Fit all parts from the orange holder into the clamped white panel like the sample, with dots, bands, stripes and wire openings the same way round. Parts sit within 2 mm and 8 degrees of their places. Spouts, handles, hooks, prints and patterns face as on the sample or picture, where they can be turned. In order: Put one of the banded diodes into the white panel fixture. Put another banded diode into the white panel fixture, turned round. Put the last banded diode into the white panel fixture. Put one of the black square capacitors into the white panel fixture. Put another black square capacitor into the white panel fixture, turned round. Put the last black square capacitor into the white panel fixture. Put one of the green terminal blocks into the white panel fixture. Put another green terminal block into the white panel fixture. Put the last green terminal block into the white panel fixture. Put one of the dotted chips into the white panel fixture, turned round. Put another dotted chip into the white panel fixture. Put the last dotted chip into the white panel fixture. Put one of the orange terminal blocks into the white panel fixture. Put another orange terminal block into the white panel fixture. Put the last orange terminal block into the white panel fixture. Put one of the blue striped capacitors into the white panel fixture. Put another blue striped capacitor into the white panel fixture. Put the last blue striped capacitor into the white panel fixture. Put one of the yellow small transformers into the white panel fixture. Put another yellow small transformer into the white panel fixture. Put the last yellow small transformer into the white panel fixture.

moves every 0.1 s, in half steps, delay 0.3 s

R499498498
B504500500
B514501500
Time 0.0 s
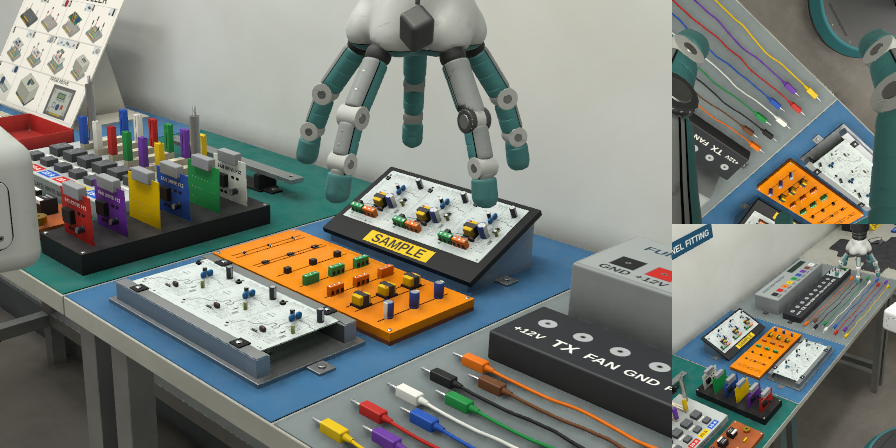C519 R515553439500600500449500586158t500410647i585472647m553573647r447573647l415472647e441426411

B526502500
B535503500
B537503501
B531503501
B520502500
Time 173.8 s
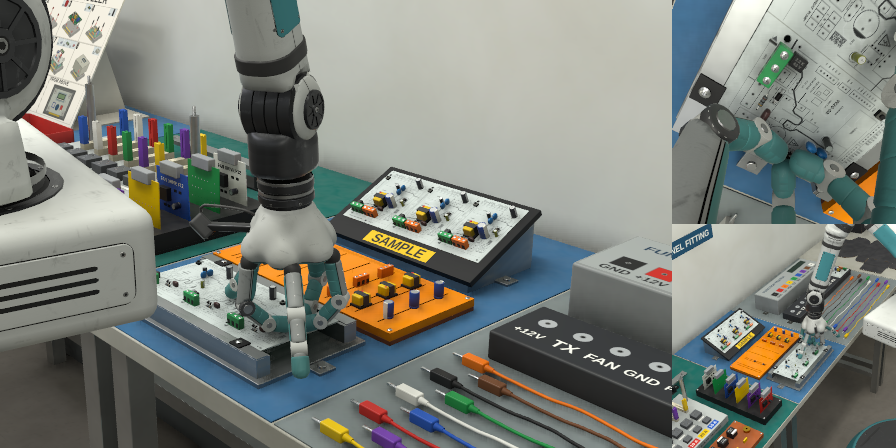C519 R489618498505600502592495539006t500490632i609465633m508509633r493509634l389465630e466461465

Rt500491501i501500499m504506500r496506500l497499499
Rt500489501i502500498m504507500r496506499l499500500
Rt500490501l497499499
Rt500494501i504499496l498500499
Ri504499496m501501500l498499498
Rt500498502m500499500l499500499
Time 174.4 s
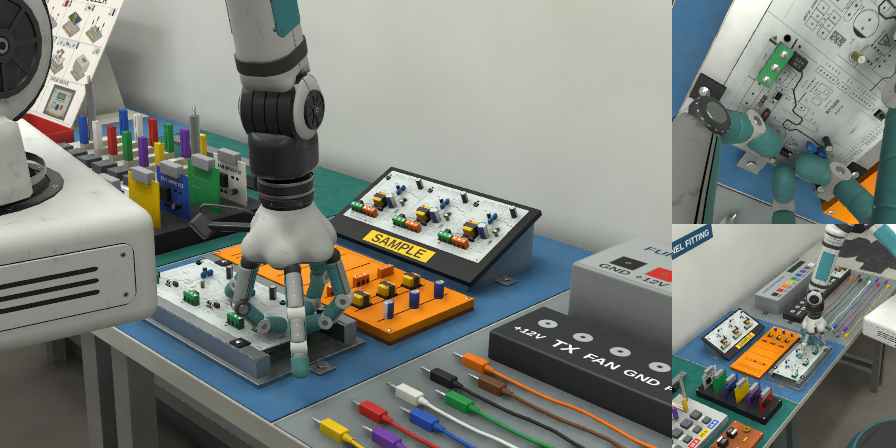C519 R489618498504600502592495539019t500483632i609465633m511514632r489514633l390464631e466461465

R499494498
R499490498500502500500i504498496r501499500
R499486498499508503500t500504498i502499498m498497498r503496498l503501503
R497482499499514505500t500509495i499500501m496495496r505494496l506502505
R500482500t500501500i504499496m500500501r500501500l500499500
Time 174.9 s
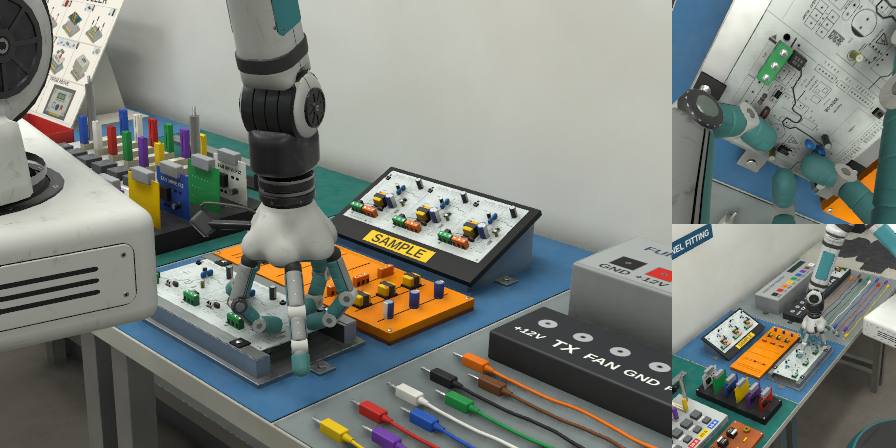C519 R489617498504600502592495539026t500477633i609465633m512516632r488516632l387463629e466460464

R499484498t500499502i504499496m501502502l498499498
R499490498i504499496
R499494498i502499498
R501496497
hold
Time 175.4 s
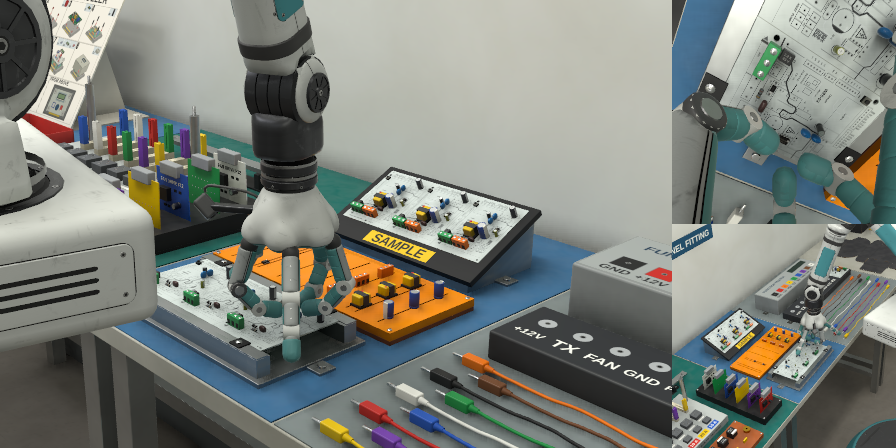C519 R489614499502600501594498533022t500480632i609465633m511515632r490515631l388463630e465458462

R499498498500502500500i504499496
R499498498
hold
hold
R501500497t500504500i504498496m498497500r501498501
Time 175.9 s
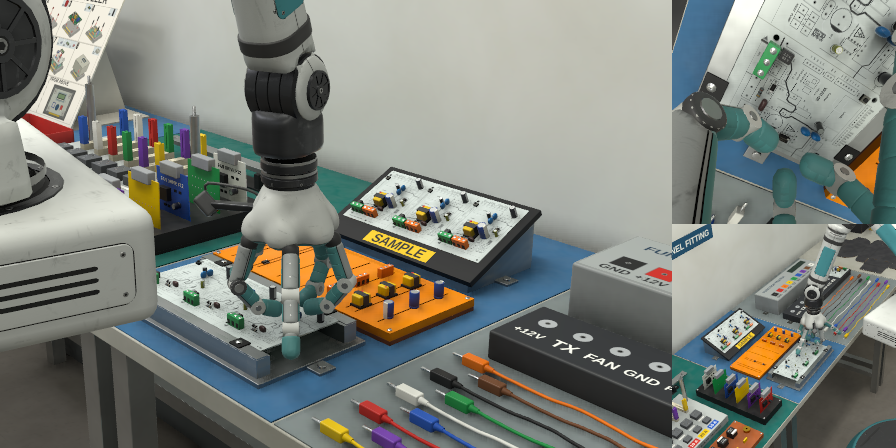C519 R489613499502600501595498532024t500480633i609465633m512516633r489516632l387463629e465458462

R501504497t500505500m497496500r502496501
R499508498t500505500m497496500
R498508497t500505500m497496500r503496500
R498508497t500505500m497496500r503495500
R499506498t500505500m497496500r503496500
R499504498t500505500m497496500r503495500
R501504497t500505499m497495499r504495499
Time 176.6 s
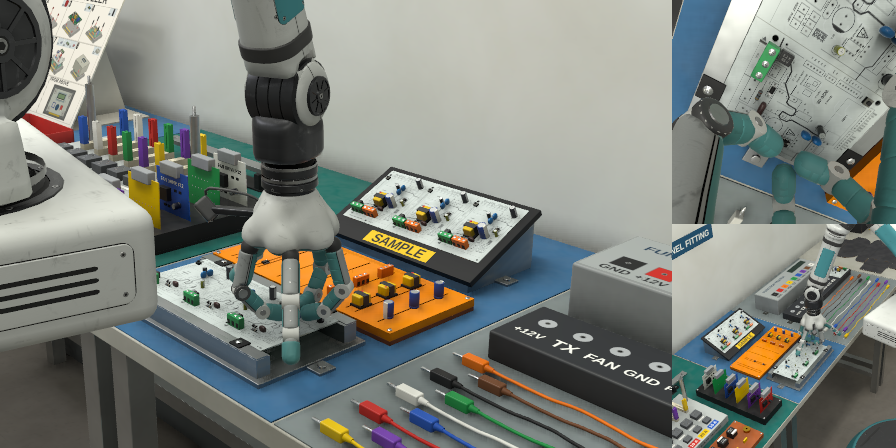C519 R489615499502600501595498532013t500486633i610464631m508512633r491512633l387463629e466460463

Rt500505500m496495500r504495500
R499502498t500503499m496496500r504496500
Rt500504497i501500499m495496496r505496496l502501502
Rt500507494i496501503m494494493r506494493l506502505
Rt500503498i493503506m496498496r504497496
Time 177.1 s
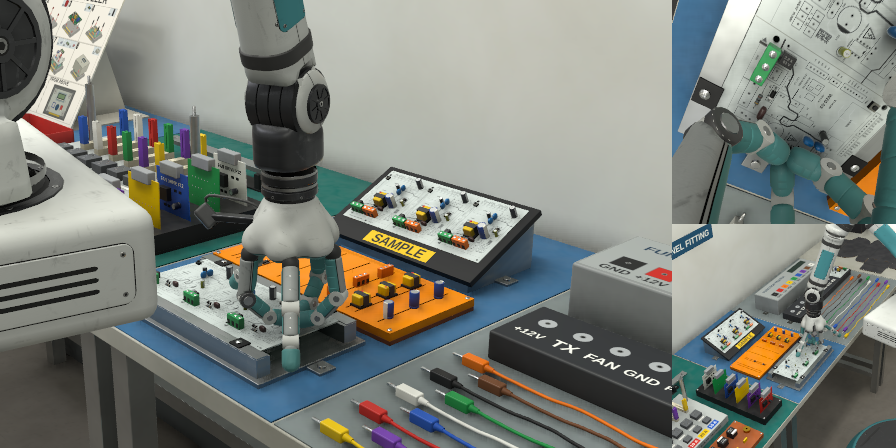C519 R489617498502600501595498532001t500493633i610464631m507506634r493507634l387463629e466460464

Ri495502504l506502505
Ri500501500l506502505
R501502497i501500499m497498498r503498497
Rm497498497l505502504
R501504497l503501502
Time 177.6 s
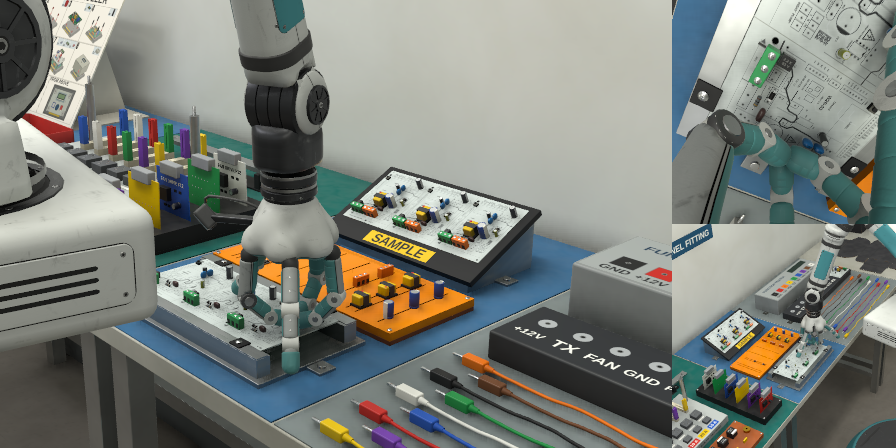C519 R489617499502600501595498533000t500494633i604466636m506505634r494505634l394465634e466460464

R500506496i502500499
R500506496
R500506496m497498498
Rt500504497m495496496r504496496l499500499
Rt500510491m492491491r508491491
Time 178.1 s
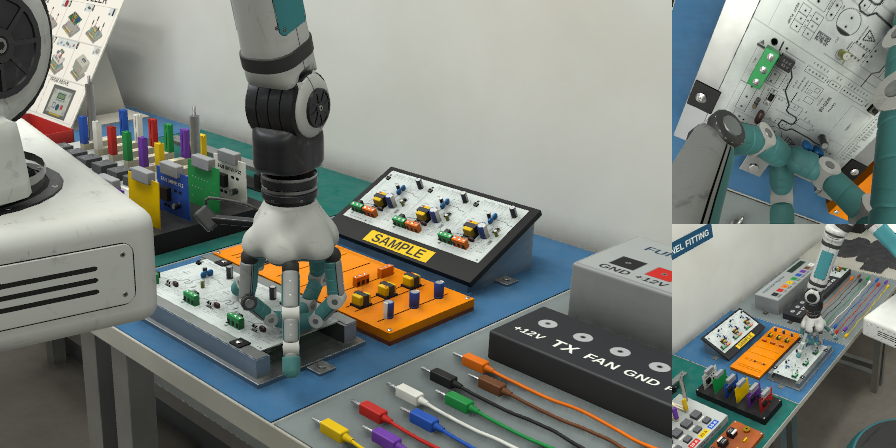C519 R489618499502600502595498533000t500494632i606465635m506505633r494506634l399467639e467461464

Rt500516485i498501502m488487486r511487486l503501502
Ri496502503m488487486r512487486l506502504
Ri495503504
R498500497i496502503r511488486l505502503
R498494497t500508490i498502502m492493490r507493490l498499499
R500488496t500495497i503500498m500503497r500504497l489496492
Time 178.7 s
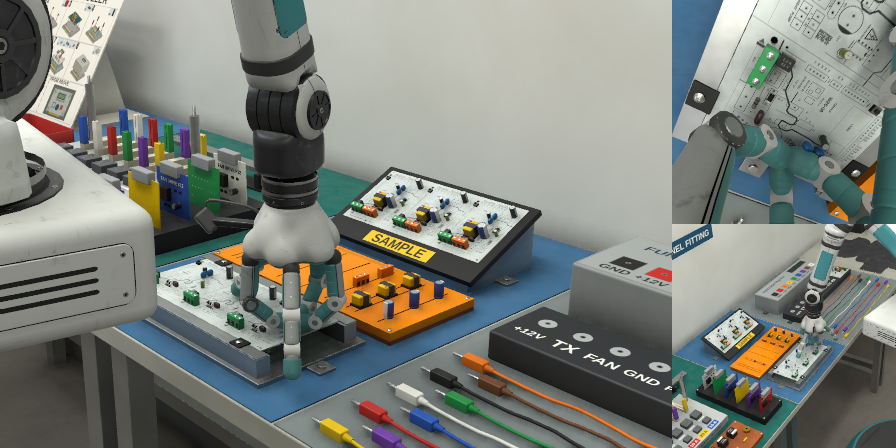C519 R489618499502600502594498533000t500496632i607464635m506504632r495504632l401468640e467461465

R500482496t500486500i507499494m505511500r494512501l485495489
R501478497500500500500t500485503m505512502r494512502l486496490
R499480498t500489503r495509502
R499484498i504499496l495499496
R499488498
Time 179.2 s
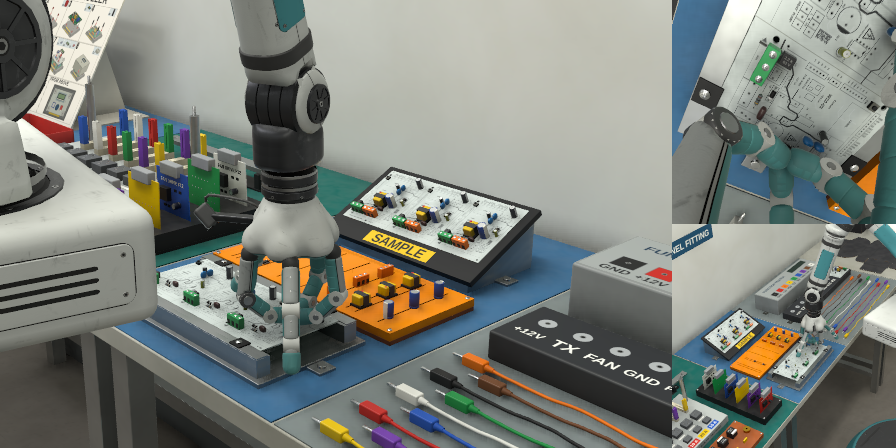C519 R489616498502600501595498533009t500488630i609464633m508509631r492510631l394465635e466459463

Rt500499500
R499496498
hold
hold
R501498497
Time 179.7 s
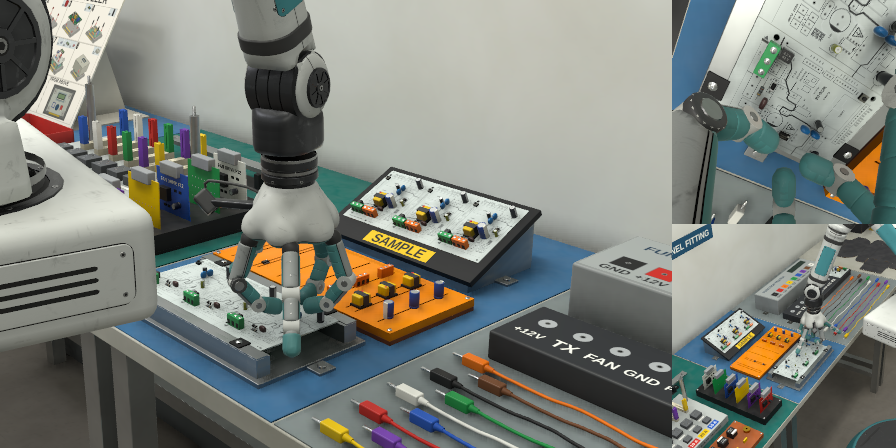C519 R489613499502600501594498533023t500480632i610465632m511516633r488516633l387464629e465458461

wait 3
R498498513500498500500
R496498530500494500500
R497498548500490500500
R496498562500488500500
R495498579501486502500
R494498591501484502500
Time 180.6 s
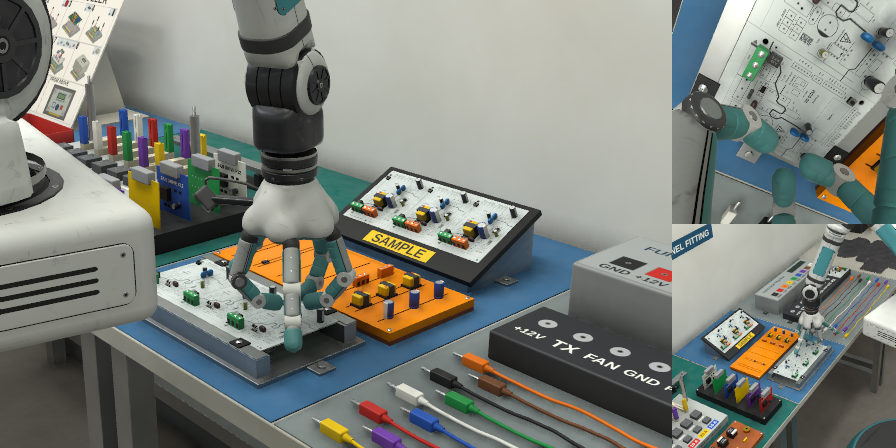C519 R489612503502600501593498536024t500480632i610465632m511516633r488516633l387464629e464459464

R496498597500482500500
R494498598500482500500
R494498598501482502500
R494498598501482502500
R496500597500484500500
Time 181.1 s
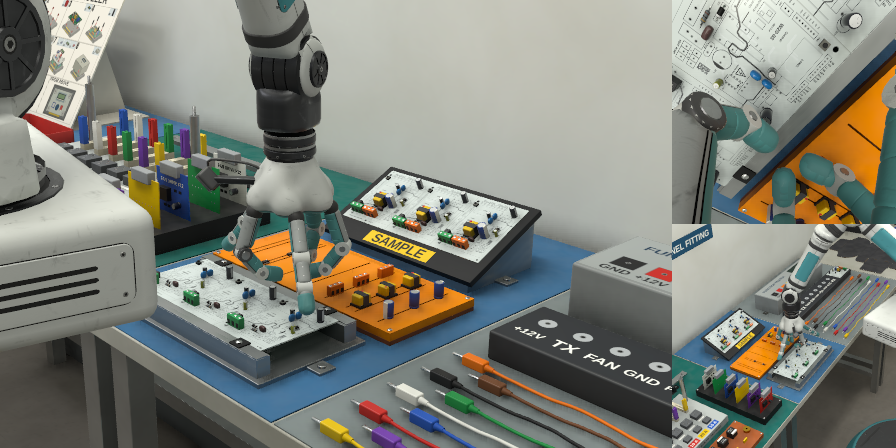C519 R488612525501600500588499548024t500480632i610465632m511516633r488516633l387464629e462466472

R495504593500484500500
R496508581503484501500
R495510567503488501500
R496512546502492499500
R499516526502494499500
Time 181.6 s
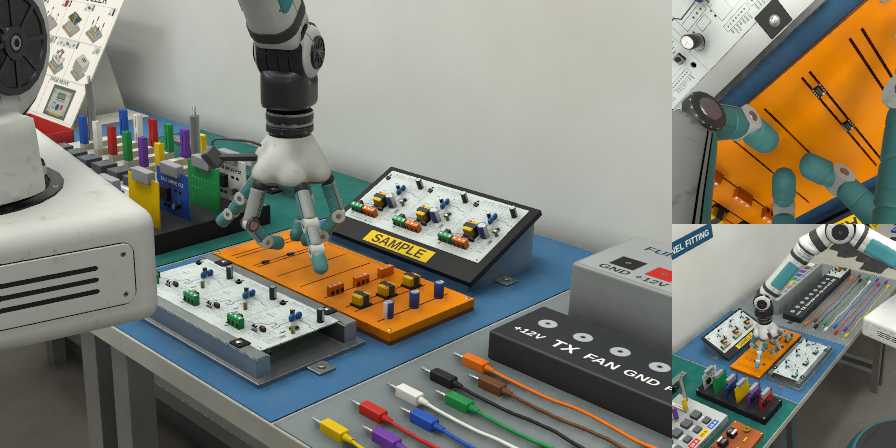C519 R486613555500600499578500563024t500480632i610465632m511516633r488516633l387464629e460482486

R499510510
hold
hold
hold
hold
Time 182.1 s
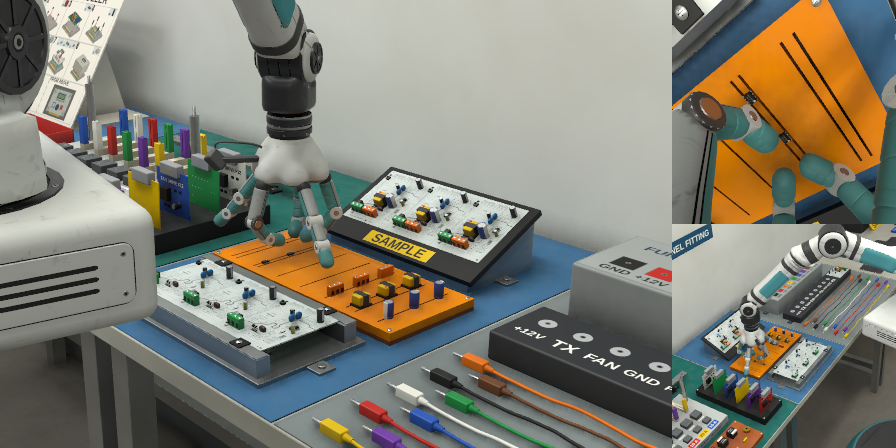C519 R486617564500600500574500567024t500480632i610465632m511516633r488516633l387464629e460489489

R501504497t500503500i503499497m498497500r502497500
R501510497t500502499m499498499r501499499l501500500
R499512498t500507495i501500499m496494495r504494495l503500502
R499510498t500502500i503499497m499498500r501498500l500499500
R498508497t500502499i502499498m498498499r502498499l500499500
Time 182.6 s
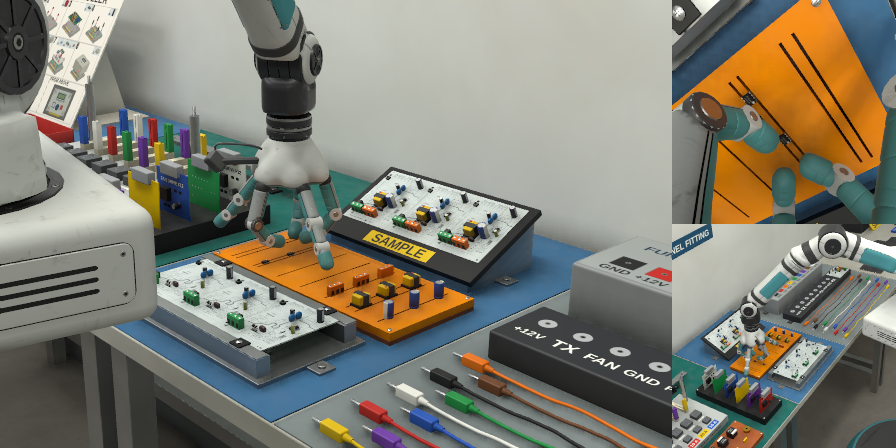C519 R486618564500600500574500567022t500481633i610465632m511515633r489515633l387464629e460489490

R501506497t500506497i500499500m496495497r504495497l504501503
R501506497t500500501i503499497m500500501r500500501l500501500
R499504498t500503499i502499498m499497499r501498499l501501501
R499504498t500496504i503499497m502503503r498503503l497499497
Ri503499497r499502502
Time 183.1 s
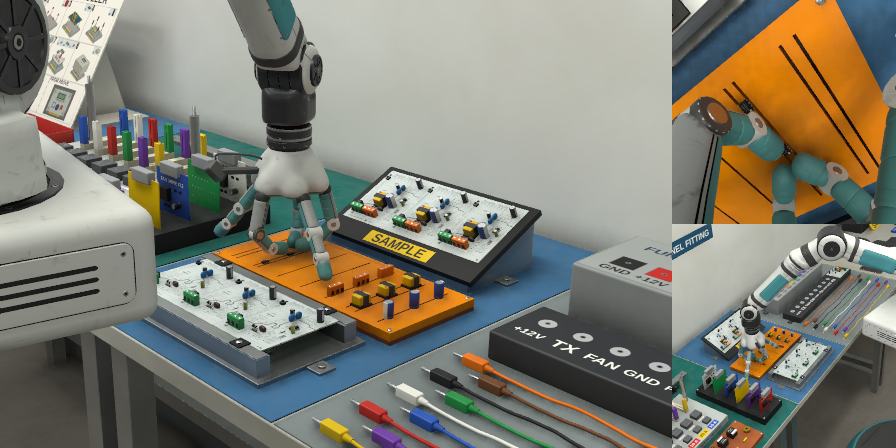C519 R486621564500600500574500567008t500488629i610464632m507510630r493510629l391464632e461492491

hold
R498498497t500499501i503499497m501501501
Rl499500500
Ri503499497
Rt500502500i502499498m499499500r501499500
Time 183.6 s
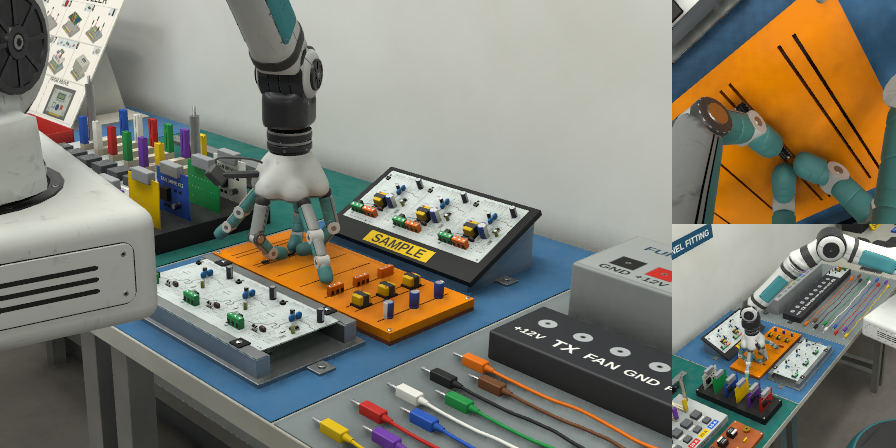C519 R486622564500600500574500567015t500484632i610464631m509512632r491512632l388463629e461492491

Rt500505500m497496500r503496500
hold
Rt500505500m497496500r503496500
Rt500505500m497496500r503496500
R501500497t500500499i501500499m499499499r501500499
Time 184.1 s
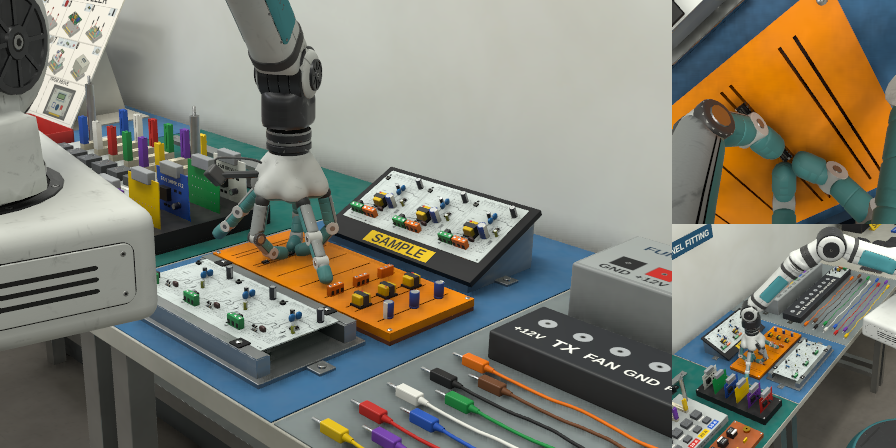C519 R486622564500600500574500567010t500488632i611463630m508511633r492510633l387463629e461492491

Rt500502498i499501501m498498497r502498497l502501502
Ri497501503l504501504
Ri496501503m498499498r502499498l505502505
Rt500502499i497501503r502499499l505502504
hold
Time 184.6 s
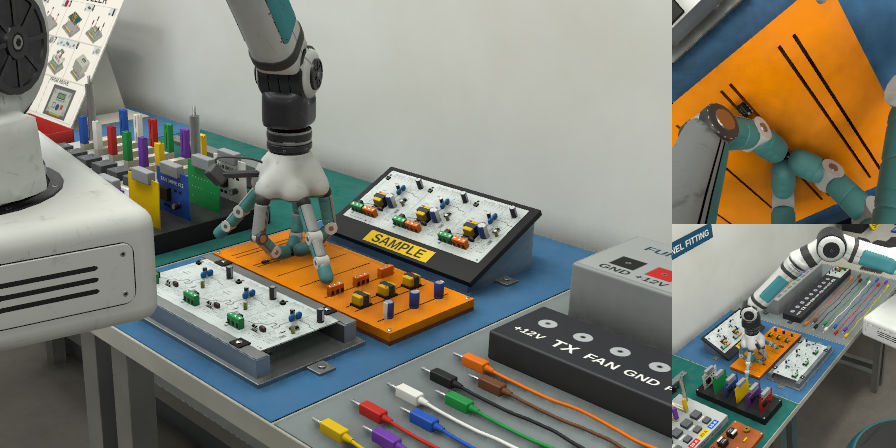C519 R486622564500600500574500567005t500490632i610464632m507508632r493508632l388464630e461492491

Ri496501503l503501502
Ri497501502l506502504
hold
Ri498501502m499499500l506502505
Ri497501502l505501504
Rm498499499
